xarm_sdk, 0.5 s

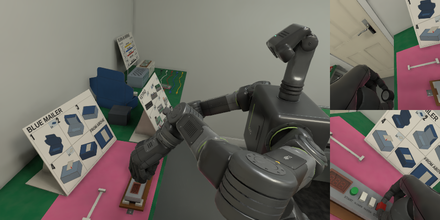R 473 -18 65, 0 1 -100, 100 -2 0, 4, tips 15 33 124, 16 58 125, 7 45 63, -11 43 56, -22 42 51. L 421 233 233, 0 0 -100, -90 -43 0, 9, tips 15 -31 124, 16 -65 125, 7 -45 63, -10 -43 56, -22 -42 51. Base. Camera 317 770 726, 10 -89 -44, -99 -15 8
right.set_servo_cartesian([473.1, -17.7, 64.7, 179.8, -0.4, 88.6])
right.set_gripper_position(31)
right.move_thumb(15.4, 33.3, 123.7)
right.move_index(15.8, 58.5, 124.9)
right.move_middle(6.7, 45.1, 62.9)
right.move_ring(-10.5, 42.5, 55.6)
right.move_little(-22.1, 42.4, 51.0)
left.set_servo_cartesian([421.3, 233.0, 232.9, -179.9, 0.0, -64.5])
left.set_gripper_position(84)
left.move_thumb(15.1, -30.7, 123.8)
left.move_index(15.6, -65.3, 125.1)
left.move_middle(6.7, -45.0, 62.6)
left.move_ring(-9.8, -42.9, 55.9)
left.move_little(-21.8, -41.6, 51.3)
base.move(0.0, 0.0, 0.0)

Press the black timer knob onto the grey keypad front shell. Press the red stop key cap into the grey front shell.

right.set_servo_cartesian([474.0, -18.0, 59.5, 179.8, -0.4, 89.1])
right.set_gripper_position(0)
right.move_thumb(17.3, 50.0, 118.1)
right.move_index(18.8, 43.5, 119.9)
right.move_middle(6.6, 44.6, 63.1)
right.move_ring(-10.7, 42.8, 55.3)
right.move_little(-21.4, 41.5, 51.7)
left.set_servo_cartesian([421.1, 232.9, 233.1, -179.9, 0.0, -64.5])
left.set_gripper_position(0)
left.move_thumb(16.9, -47.4, 118.3)
left.move_index(18.0, -48.1, 119.8)
left.move_middle(6.7, -45.0, 62.5)
left.move_ring(-10.0, -42.3, 56.1)
left.move_little(-21.0, -40.7, 51.9)
base.move(0.0, 0.1, 0.0)
